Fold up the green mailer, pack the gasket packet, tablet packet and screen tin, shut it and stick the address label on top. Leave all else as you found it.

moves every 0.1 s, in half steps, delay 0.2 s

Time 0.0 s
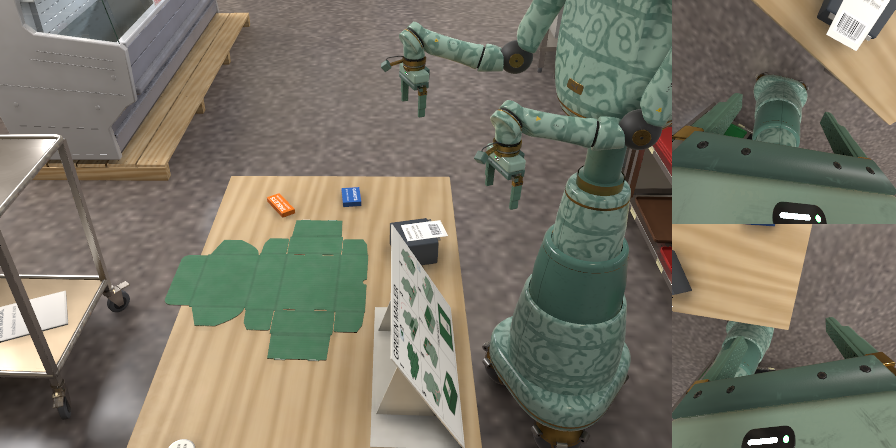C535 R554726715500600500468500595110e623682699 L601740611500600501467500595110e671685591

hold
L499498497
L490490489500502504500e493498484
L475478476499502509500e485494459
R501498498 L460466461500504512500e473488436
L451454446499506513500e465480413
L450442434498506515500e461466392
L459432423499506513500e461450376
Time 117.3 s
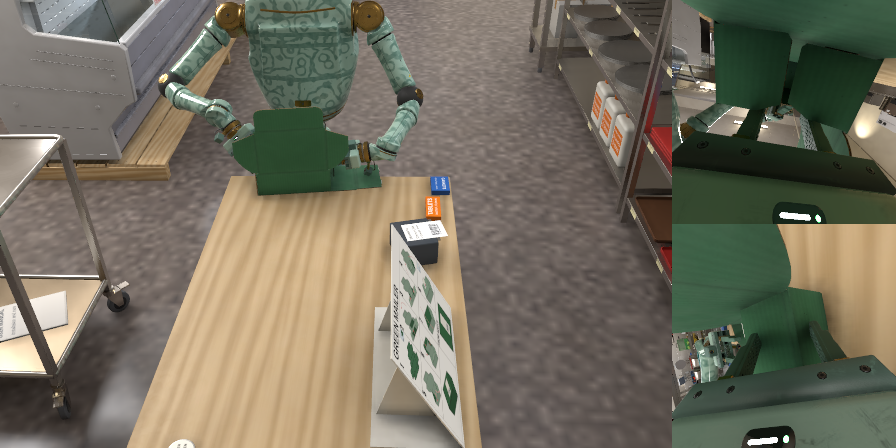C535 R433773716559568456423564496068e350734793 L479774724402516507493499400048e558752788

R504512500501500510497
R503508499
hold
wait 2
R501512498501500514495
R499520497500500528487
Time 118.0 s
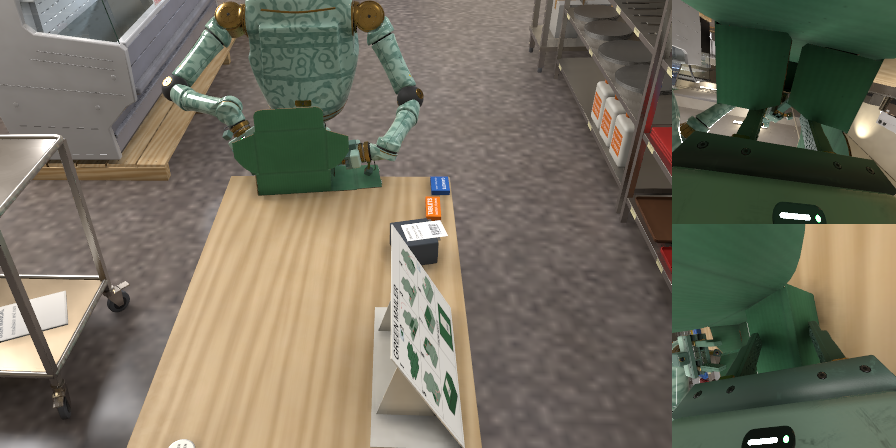C535 R434776716548575455414551495066e354735789 L480774724402516507493499400048e559752788

R499522497500500532500
R501522498500498535490
R497524498498498538500
R497522501499500541490
R492520498499500541500
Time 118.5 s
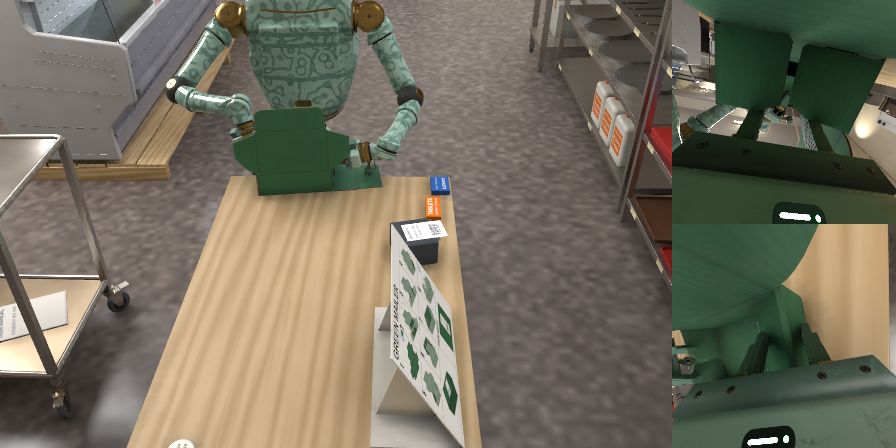C535 R433779716529584454405530495045e359735783 L480774725402516506493499400048e559752788

R492520498499500541500
R485528498496500539500
R479530500493500533500
R486522501495500520500
R494508499498500508465
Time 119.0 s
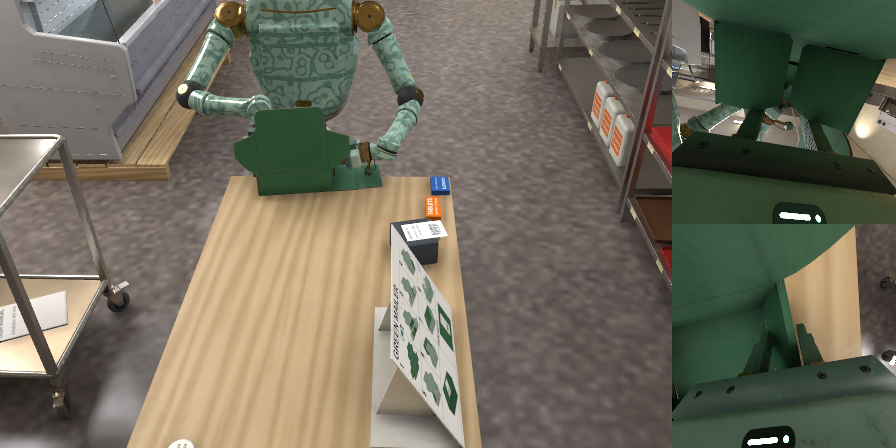C535 R431784715496587451400493495035e369737776 L480774725402516506493499400048e559752788

R498502499499500497500
R497500498502500489500
R497502498502500489500
R494506499501502494500 L499510502
R490506497500502496500 L499494502
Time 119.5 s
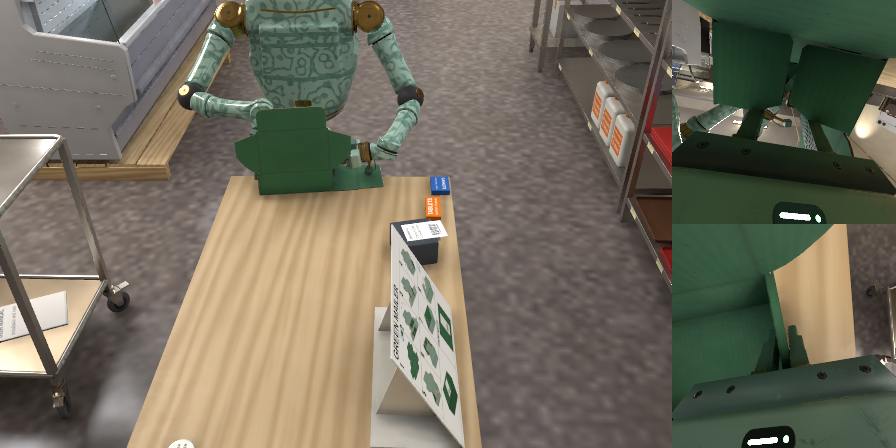C535 R429786716495586449401490494013e368738777 L480774725402516506493499400048e559752788

R489506498501502498500 L501474503
R494502499500502500500 L499458502
R497500501 L499456502500500500460
L500472500500500500460
L500490500500500500460
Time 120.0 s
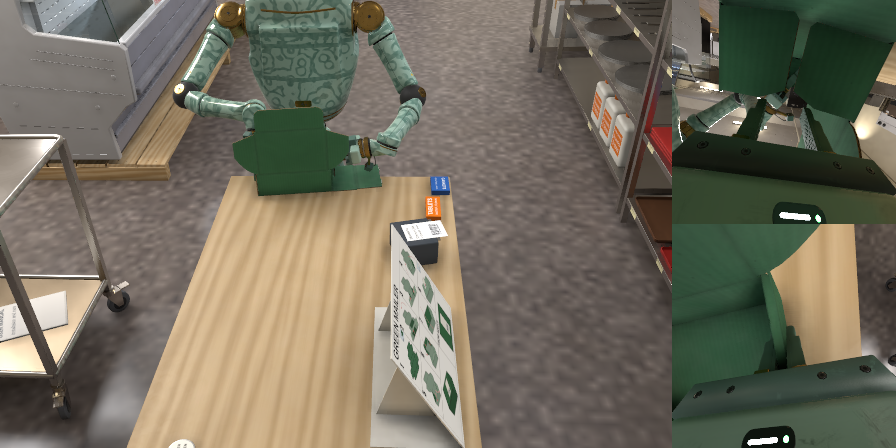C535 R428787715502586450400499494009e365737780 L480769725402517507493500400048e561751788

L500498500500500500485
hold
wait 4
R499502502
R498502503
hold
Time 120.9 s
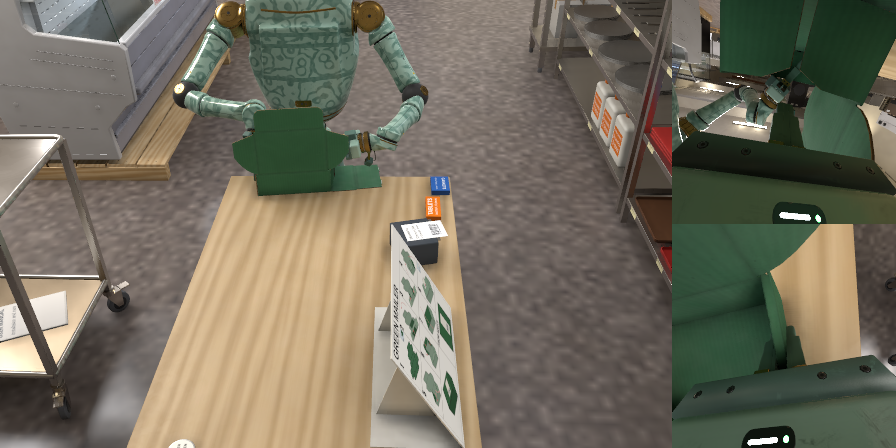C535 R428787715502586450400499495009e365737780 L480765725402517507493500400000e563750787

R499502502501500503500
hold
R498504499501500503509
R498506499
R499512497
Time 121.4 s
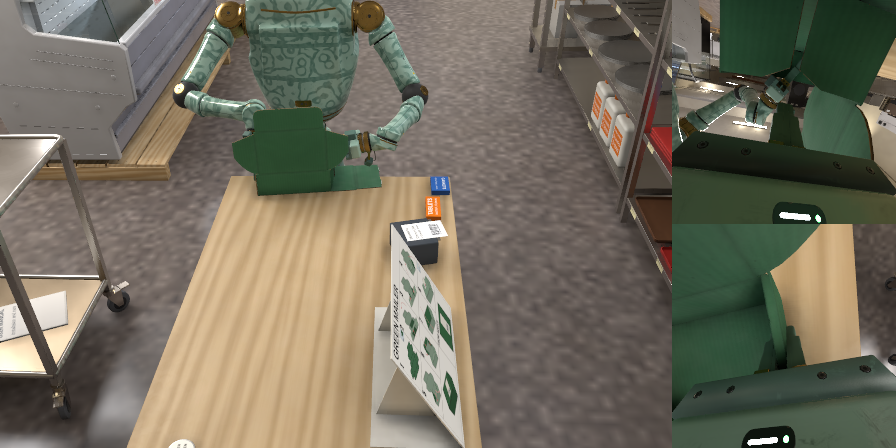C535 R428787716502586450400499495009e365737780 L480765725402517507493500400000e562750787

R499516497500500500509
R499518497
R499520497
R500522496
hold
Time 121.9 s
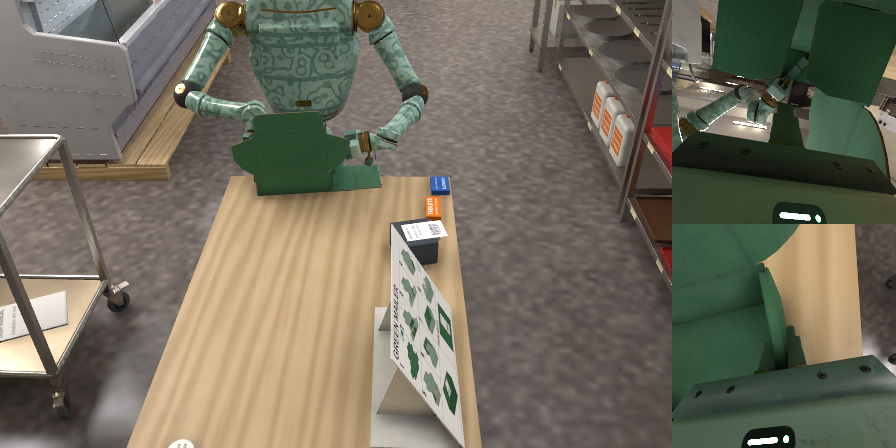C535 R428788715502587450400499495010e365738780 L480765725402517507493500400000e562750787

R499520495
hold
hold
hold
hold
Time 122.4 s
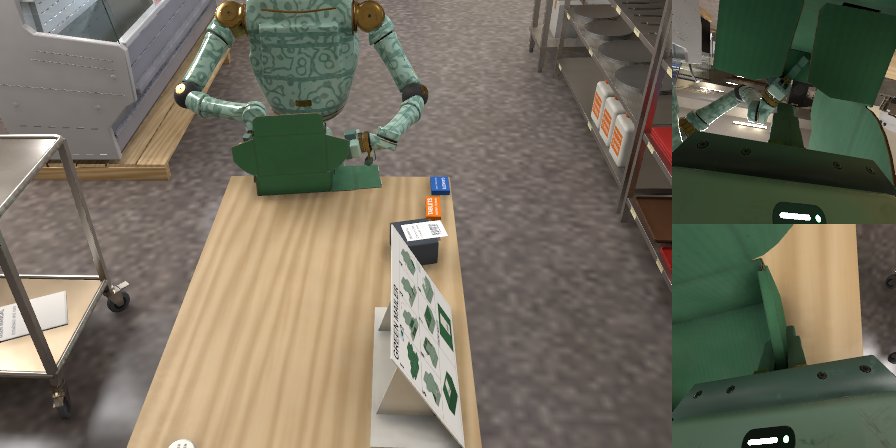C535 R428788716502587451400499495010e365738780 L480765725402517507493500400000e562750787

L500502493
hold
hold
hold
R499522495 L546500504497500498500
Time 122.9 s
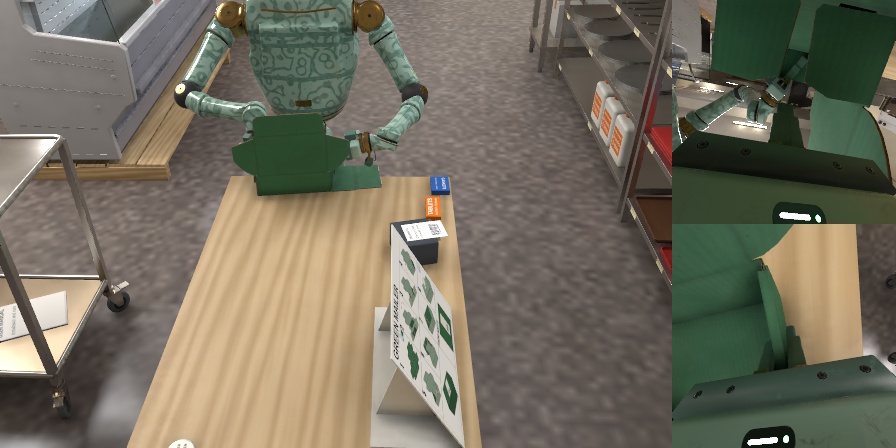C535 R428789716502587451400499495010e365738780 L480765725402517507493500400000e562750787

R499524495 L592500509489502496500
L599512513470504487500
R499522495496500502510 L579524516452506479500
R499522495496500502507 L571532518443508474500e536492546
L571534518442508473500e531496550
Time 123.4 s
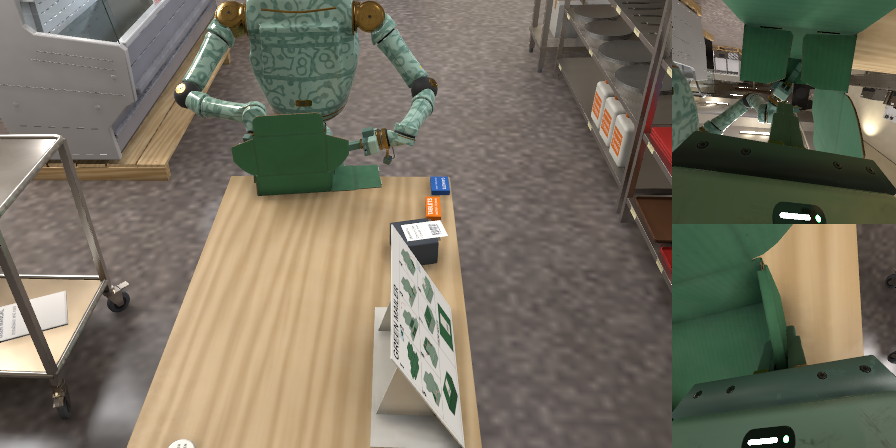C535 R428789716501587451400499495010e365738780 L497767727403525505491484402000e571746792

L571532518443508474500e529494554
R500522493496500500497 L569532517442510476500
L569532517442510476500
R499522495495500501497 L569532517443508474500
L562536513443506474500
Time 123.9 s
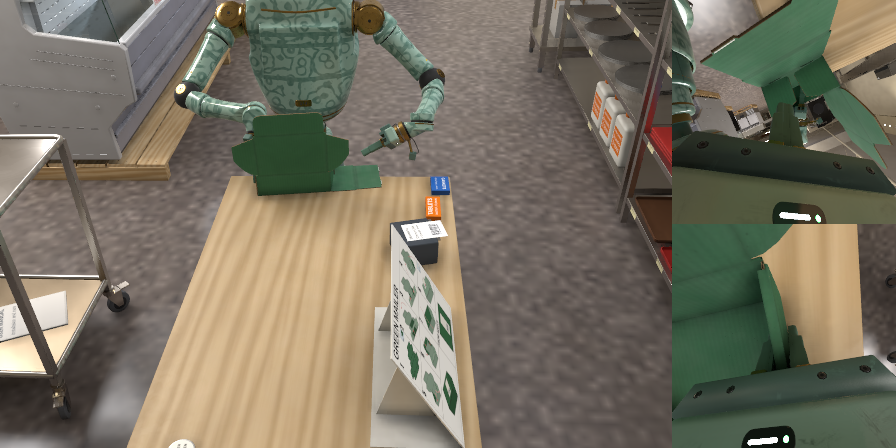C535 R428789716502588452400499495014e366738780 L516775733412546491475438425000e579744806

R499522495495500501497 L552544507443508474500e481524565
L538554502443508474500
L524564498442508476500
L515572495442506476500
L508570491447506476500
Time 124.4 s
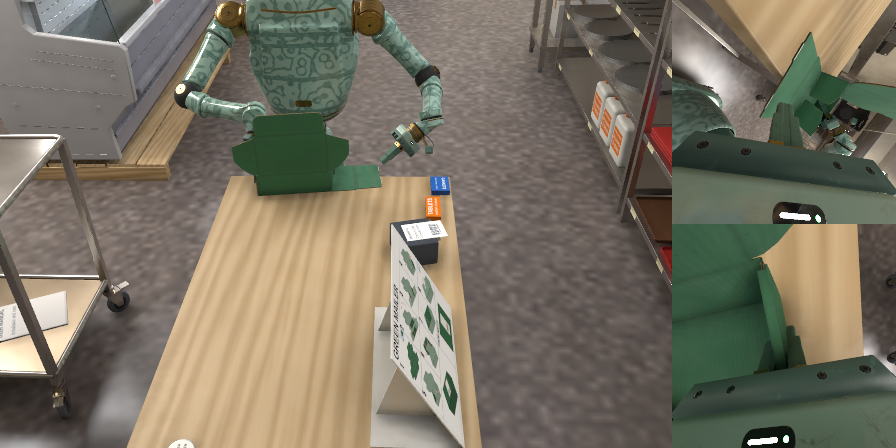C535 R428789716502588452400499495009e366738780 L531787736423555468453417469000e577748824

L501546494468504484500
L498518496
L498504496498498499500
hold
L499500497
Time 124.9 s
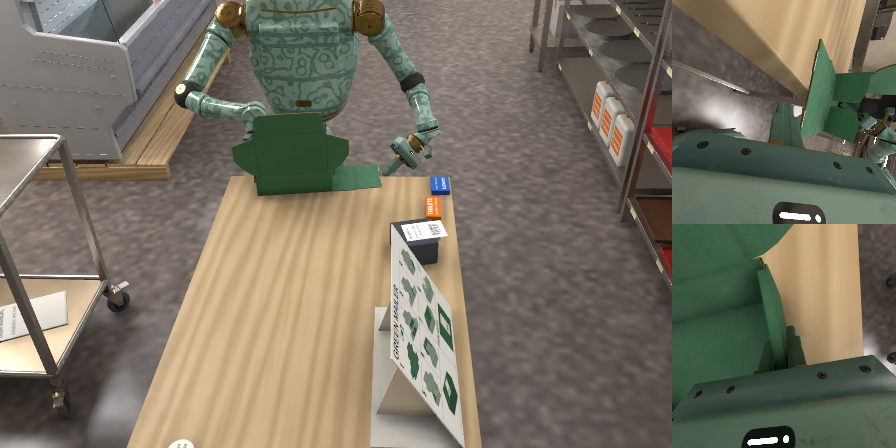C535 R428789716502588452400499495009e366738780 L532799735429553454441419497000e564757831

R499520495495500501495 L495500497
R499514495495500501495e500500500 L466500494
R499508495495500501495 L440494493e473514498
R499506495 L445462491e488506497
L469430489500500500520e515492495
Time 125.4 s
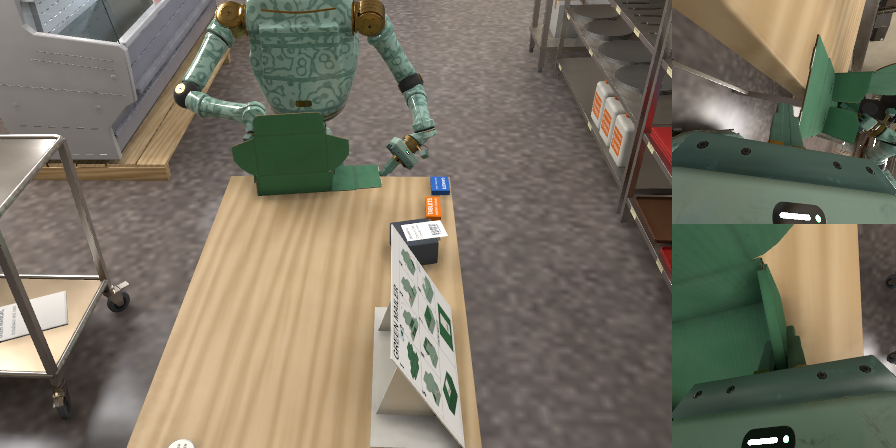C535 R428789716502588452400499495009e365737779 L528799735429553453441419497000e563758832

L480428475e522490474
L487442455499502502540e519494451
L479446444500500500530e512498440
L462446443500500500525e501502436
L437450457e487506444
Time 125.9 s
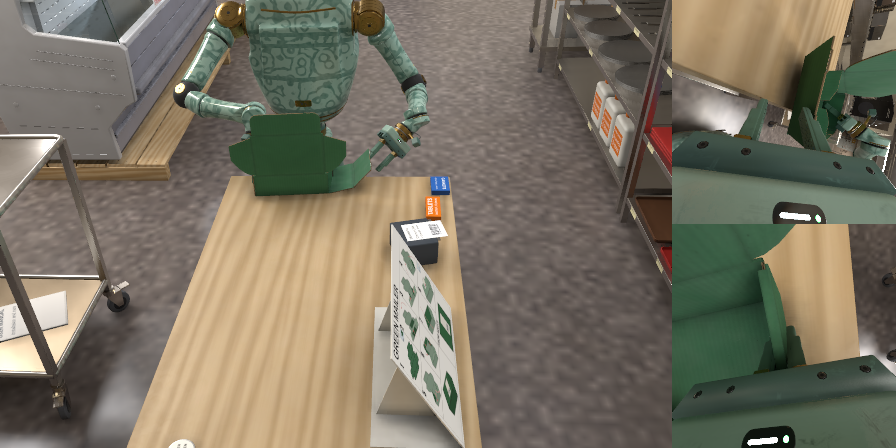C535 R427789715500587451400498498009e365737779 L521783728429553454441419497050e565757827

L419456472e475512455
L406468482e459518462
L401478487499498502480e449522468
L407476492497494501500e443524478
L420474495495490497503e441522486
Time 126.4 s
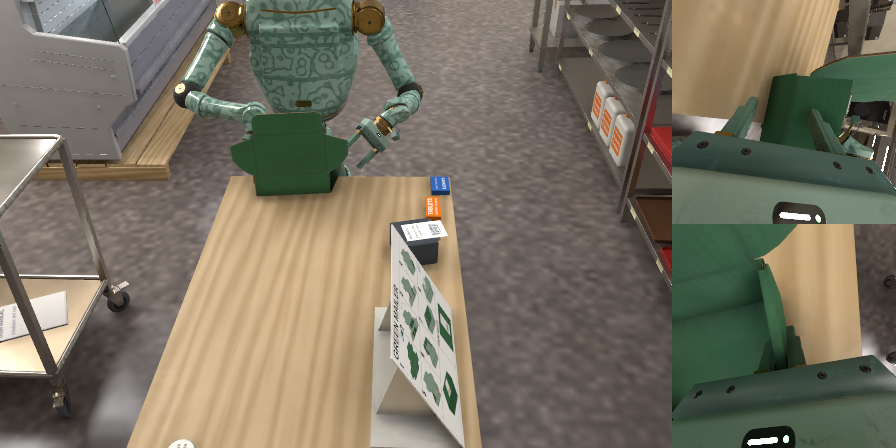C535 R428789715501587451400498496009e365737779 L501771719429553454441419497070e561759812

L439492497495494488500
R502508501497500501500 L459518499499498478514
L473532498501500470500
L479534500502500464500
L486532501503500463500
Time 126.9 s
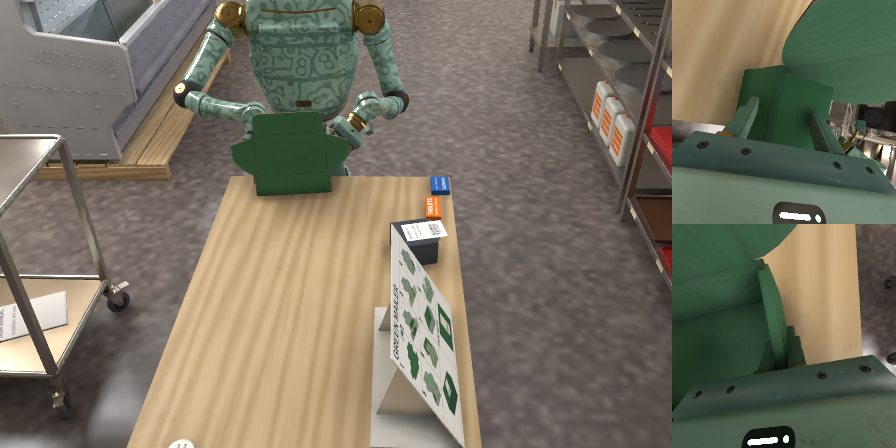C535 R428789715501587451400499495009e365737779 L484770717438559449433426496068e547764807

L491530499503500463492
L496524500503500463500
L498520499503500463486
L500520500503500463500
L502520501502500464490
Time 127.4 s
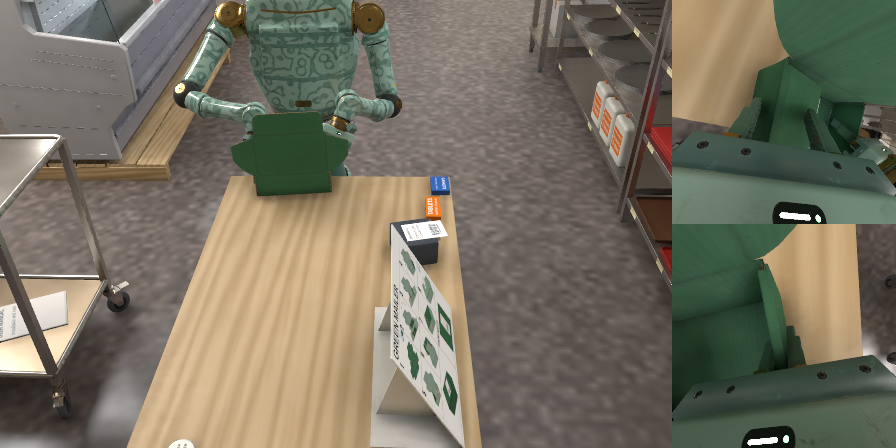C535 R428789715501587452400499495009e365737779 L482778717463578450411454495054e540764800

L504520500503500463500
L504520500504502461490
L509518501504500458500
L509518501503500460500
L516524500499500462500
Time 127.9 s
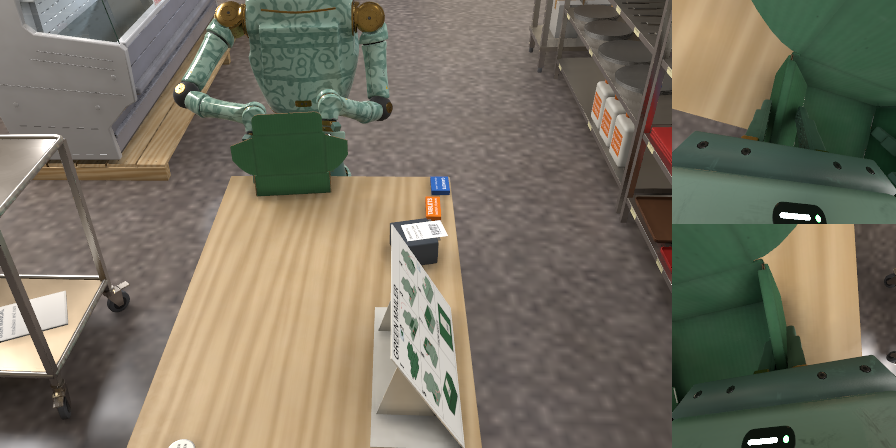C535 R427789715501588452400499496009e365737779 L483782718493588452401489494034e532763794

L521528500497500466503
L513518501498500480500
L509510501500500493462
L507506500501500503500
L509506501499500509500
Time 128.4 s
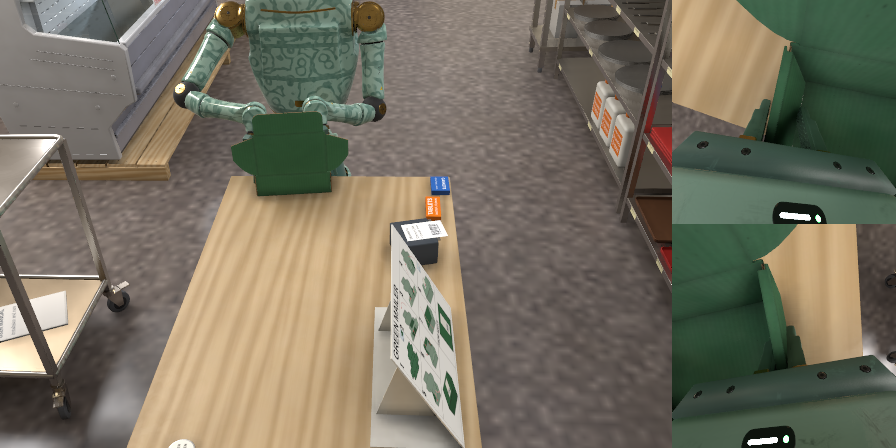C535 R428789715501588452400499495009e366737779 L485786718516585450401516494038e526763792

L505508499500498507500
L500510500502498508500
L503510499501498505500
R503504499495500501525 L504510500501498503500
R503494499
